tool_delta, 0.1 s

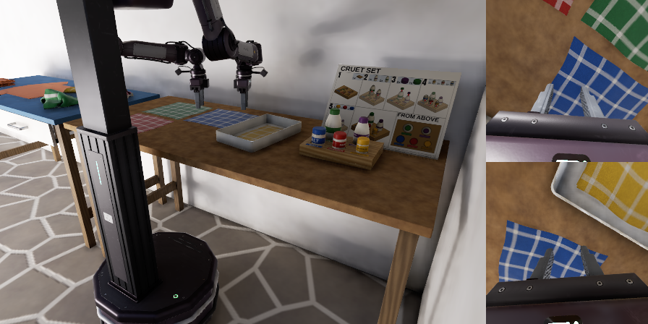R 4 348 1393, 0 100 0, -16 0 -99, 46. L -198 349 1424, 0 100 0, 16 0 99, 46. Base. Camera 1232, 0 41 91, 100 1 0

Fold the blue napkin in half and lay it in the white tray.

R494494506500500516500 L504535506499500516500 B500500500
